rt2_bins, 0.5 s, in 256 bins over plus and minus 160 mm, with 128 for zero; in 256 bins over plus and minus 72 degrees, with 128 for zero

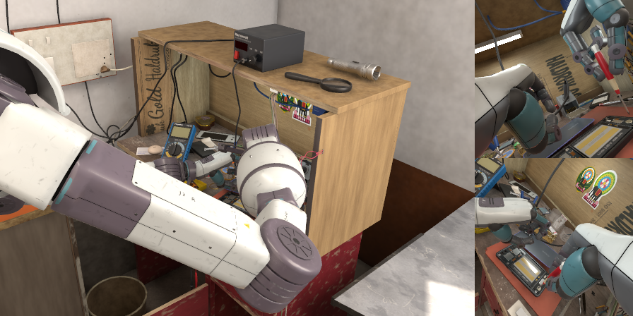R 741 -16 870, 3 7 -100, 84 54 7, 0, tips 21 43 153, 24 69 155, 9 56 79. L 790 98 826, 69 -31 -65, -65 11 -75, 0, tips 24 -45 133, 27 -72 136, 9 -54 92. Base. Camera -74 -854 1592, 58 66 -47, 76 -65 3

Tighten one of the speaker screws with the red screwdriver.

0 129 128 128 128 128 128 255 128 128 128 128 128 128 128 128 128 129 128 127 128 128 128 255 128 128 128 128 128 128 128 128 128 128 128 128
